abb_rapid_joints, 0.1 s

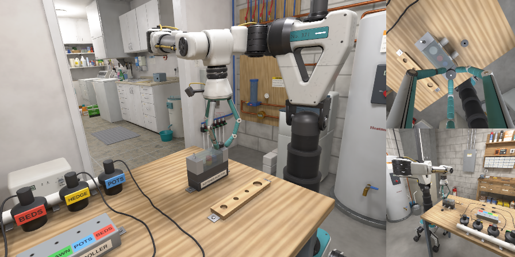R joints 98 49 -101 123 -90 83 56, 372 -131 107, 0 0 -100, -96 -29 0, 28, tips 0 -19 198, 18 10 199, -19 11 199. Torso joints 389. Base. Camera 858 274 365, -65 -70 -30, -71 70 -7
MoveAbsJ [98.0,49.4,-100.9,123.0,-89.6,83.0,56.2], vmax, fine, tool0;
g_MoveTo 28.5;
Set_thumb [0.0,-19.2,198.1];
Set_index [18.2,10.3,198.8];
Set_middle [-18.7,11.0,199.2];
Set_torso [388.9];
Set_base [0.0,0.0,0.0];

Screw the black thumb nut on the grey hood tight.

MoveAbsJ [96.9,49.3,-100.9,123.0,-90.5,82.7,19.5], vmax, fine, tool0;
g_MoveTo 31.3;
Set_thumb [0.0,-22.2,199.1];
Set_index [19.2,11.3,198.9];
Set_middle [-19.7,11.0,199.2];
Set_torso [395.3];
Set_base [0.0,-0.1,0.0];
